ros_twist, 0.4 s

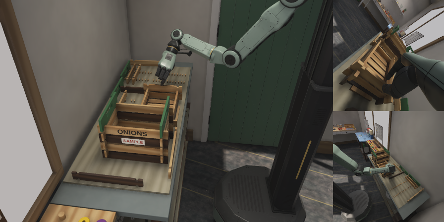R 643 -114 144, 32 12 -94, 11 98 16, 6, tips 20 39 148, 21 74 150, 8 53 88, -13 48 78. Base. Camera 450 1272 948, 10 -81 -58, -99 -12 -1

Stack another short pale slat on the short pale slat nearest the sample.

twist: {linear: {x: 0.022, y: -0.112, z: 0.014}, angular: {x: 0.06, y: 0.02, z: -0.53}}
gripper: {position: 0.006}
thumb: {thumb_x: 0.000, thumb_y: 0.000, thumb_z: 0.000}
index: {index_x: 0.000, index_y: 0.000, index_z: 0.000}
middle: {middle_x: 0.000, middle_y: -0.001, middle_z: 0.002}
ring: {ring_x: 0.000, ring_y: 0.001, ring_z: 0.002}
cmd_vel: {linear: {x: 0.000, y: 0.000}, angular: {z: 0.000}}
